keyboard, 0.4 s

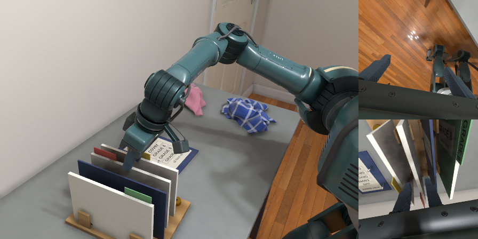R -74 464 567, -31 94 15, -42 0 -91, 28. L 250 350 120, 0 100 0, -8 0 100, 110. Base. Camera 645, 3 52 85, 100 -7 0

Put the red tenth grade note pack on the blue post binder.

R> a5 f31 w2
